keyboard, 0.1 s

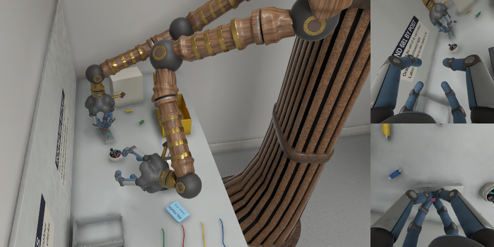R -343 1049 1187, 0 100 0, -32 0 -95, 7, tips 0 -12 179, 15 0 179, 0 15 178, -12 0 179. L -156 901 797, -73 37 58, 63 4 77, 79, tips 0 50 179, 50 0 179, 0 -49 179, -50 0 179. Base. Camera 1100, 3 65 76, 100 -5 0

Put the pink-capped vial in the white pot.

R> r14 s1 x7
